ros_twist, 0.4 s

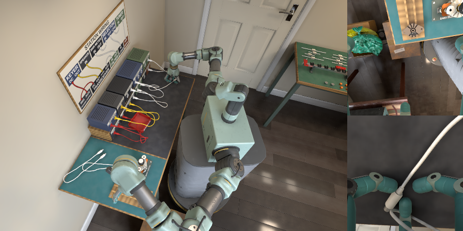R 227 -614 -1, 0 0 -100, 70 -72 0, 24, tips 0 -20 132, 17 10 132, -17 10 132. L 458 281 310, 0 0 -100, 0 -100 0, 142, tips 0 82 147, 71 -41 147, -71 -41 147. Base. Camera 352 508 1190, -8 -55 -83, -100 6 5

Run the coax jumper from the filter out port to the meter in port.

right_twist: {linear: {x: 0.000, y: 0.000, z: 0.000}, angular: {x: 0.00, y: 0.00, z: 0.00}}
right_gripper: {position: 0.013}
right_thumb: {thumb_x: 0.000, thumb_y: 0.005, thumb_z: 0.002}
right_index: {index_x: -0.011, index_y: -0.005, index_z: 0.002}
right_middle: {middle_x: 0.006, middle_y: -0.003, middle_z: 0.002}
left_twist: {linear: {x: 0.000, y: 0.000, z: 0.000}, angular: {x: 0.00, y: 0.00, z: 0.00}}
left_gripper: {position: 0.142}
left_thumb: {thumb_x: 0.000, thumb_y: 0.000, thumb_z: 0.000}
left_index: {index_x: 0.000, index_y: 0.000, index_z: 0.000}
left_middle: {middle_x: 0.000, middle_y: 0.000, middle_z: 0.000}
cmd_vel: {linear: {x: 0.000, y: 0.000}, angular: {z: 0.000}}
